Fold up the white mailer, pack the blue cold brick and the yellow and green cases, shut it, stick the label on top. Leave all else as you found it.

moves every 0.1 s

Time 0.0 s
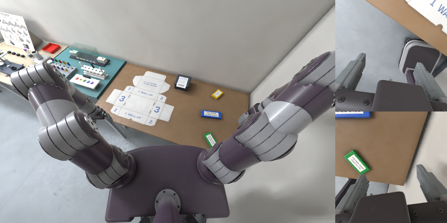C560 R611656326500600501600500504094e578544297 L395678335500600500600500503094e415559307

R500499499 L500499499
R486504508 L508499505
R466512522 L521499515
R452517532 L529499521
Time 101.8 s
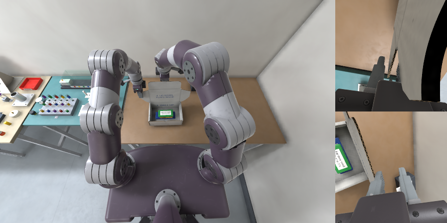C560 R491637391499590544497456590030e519549312 L453669380500600500503500400010e451564329

R501499498 L500499499500500500475
R501499497 L500499499
R501499492
R501499487500500500503
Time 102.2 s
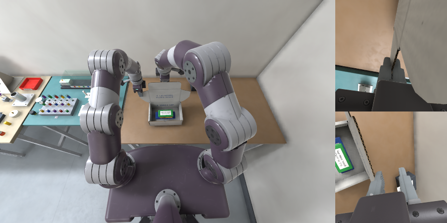C560 R492637389499590544497456590030e520549311 L453669380500600500503500400006e451564329

R501500484499500500500
R501502483497500500512
R501506484494500500500
R501510486492500500522
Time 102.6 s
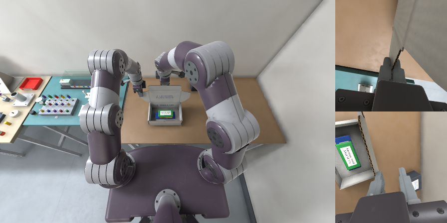C560 R492638384498591540497460591030e520547309 L453669380500600501503501400006e451564329

R501515488491500500500
R501520490489500499504
R501525493488500499500
R501528494488500499500
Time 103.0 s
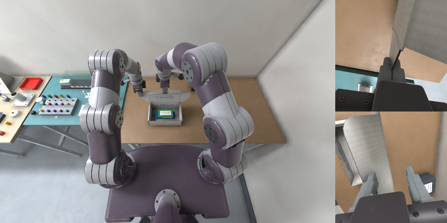C560 R492647380499597524497476597055e519550314 L453669381500600500503500400006e451564330

R503528496489500500500
R504526499489500500497
R507524502490500499500
R509522504491499499490
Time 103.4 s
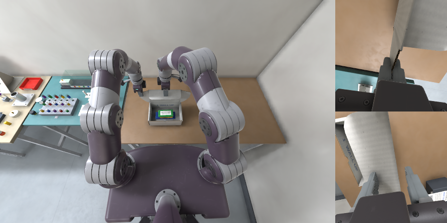C560 R493657379499600507497493600043e518559322 L453669381500600500504500400006e451564329

R510520505493499500500
R510517506495500500485
R509512505
R507509503499500499485 L500499498500499500500
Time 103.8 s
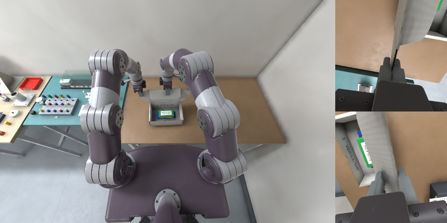C560 R496661382499600501496499600017e519565328 L453669381500600500504500400006e451564330

R506509502 L500499498500497500500
L501499497500493500500
L502499491500479500500
L505499484500464500500
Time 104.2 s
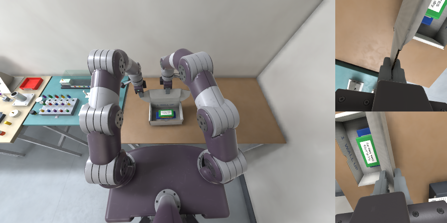C560 R496661383499600501496499600015e519566328 L454669378500600501526501403006e452563329

L508499481499457500500
L511499482499455500500
R505509499 L514499485500455500500
L516499488500456500500
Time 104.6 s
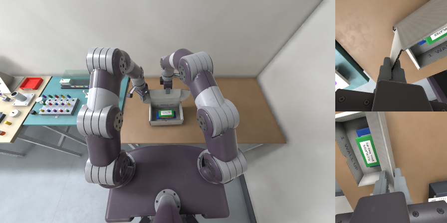C560 R496661383500600501496499600015e519566329 L458669372499600501580501440006e454559326

L518499491499456499500
L519499493499455499500
L519499497500455500500
L518499500500459500500
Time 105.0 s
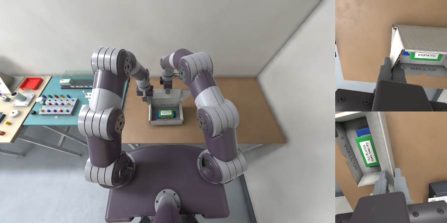C560 R496661383499600501497499600015e518566329 L465669369499600500600501500006e458558325

L512499501500473499500
hold
hold
hold
R504508495499500500529
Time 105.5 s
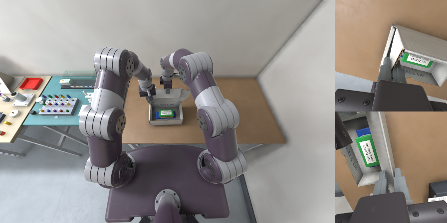C560 R496661383499600501497499600015e518566329 L468669369500600500599500515006e460559324

R506504494499500500538 L499500501
R512490495
R518469499500500500506
R529471499
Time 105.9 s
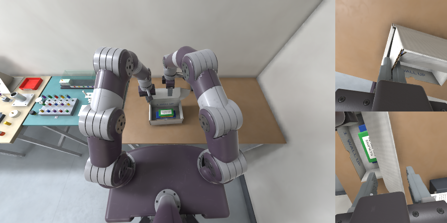C560 R500656381499600500497500600057e521561326 L467668368500600500599500516006e459558323

R539481501
R547493504
R551501505500500500503
R549507504
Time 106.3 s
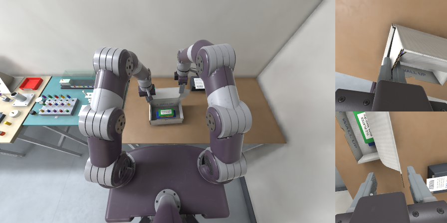C560 R519652383499600500497500600060e532557325 L467669369500600500599500516006e459558324

R541512503500500499500
R525520501
R511526500
R503529499
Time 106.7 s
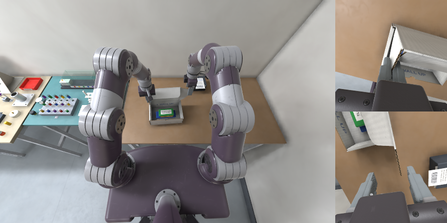C560 R531660384499600500497500600060e537561329 L467669369500600500599500516006e459558324

R500529499
R499518499
R499506499
R500500499
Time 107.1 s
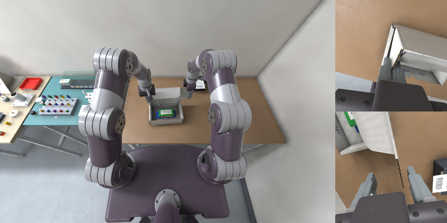C560 R531669384500600500497500600060e537566331 L467669368500600500599500515006e459558324

hold
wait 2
R499499500
hold
hold
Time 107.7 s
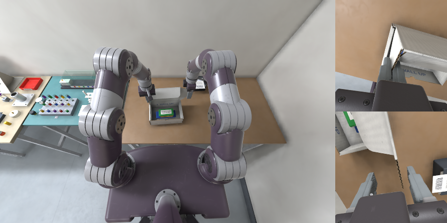C560 R531669384500600500497500600060e537566332 L467669369500600500599500515006e459558324

hold
R500499502500500500472
R500499505500500500460
R499499506500500500460
R499499505500501500478
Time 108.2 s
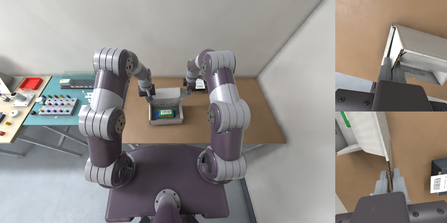C560 R531669386500600500497500600011e537567332 L467669369500600500599500515006e459558324

R499499498500506500500
R499499491500514500500
R497499481500526500500
R495499475500537500500
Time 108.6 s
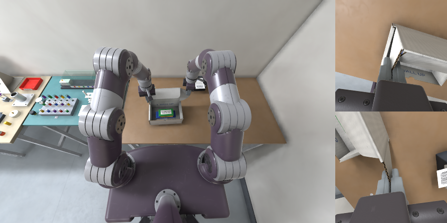C560 R531669383500600500518500598006e537565331 L467669368499600500599501515006e459558323

R492499476500542500500
R490499480500542500500
R488499483499542500500
R486499486499542500500
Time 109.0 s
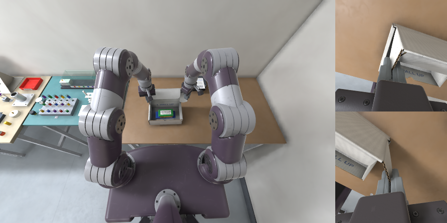C560 R527669375500600501572500569006e534561327 L467669369499600500599501515006e459558324

R484499489499542500500
R483499491499543500500
R483499494500543500500
R484499496500540500500
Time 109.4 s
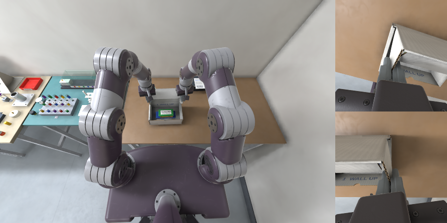C560 R520669372501600500599499514006e530560325 L467669369500600500599500515006e459558324

R490499498500525501500
hold
hold
hold
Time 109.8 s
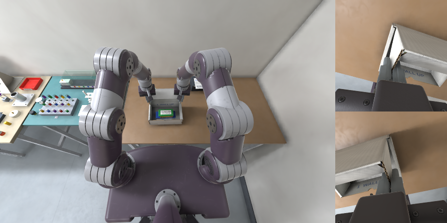C560 R518669371500600500600500494006e529560325 L467669369500600500599500515006e459558324

R501502494504502501500 L500503493503499500500
R501506487507502501500 L500506487507499500500
R501509482508502501500 L500510482507499500500
R501512482507502501500 L500512481507499500500
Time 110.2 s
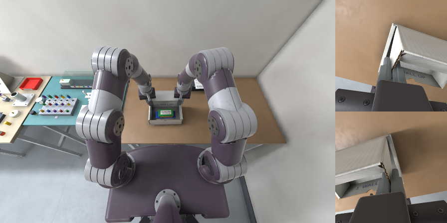C560 R518671368500600509600501492006e529558322 L467671365499600509599499515006e460556321

R501514483506501501500 L500515482506498500500
R501516484505500500500 L500516483504499500500
R500518484503500500500 L499518484502499500500
R500519485501500500500 L499519485501499500500
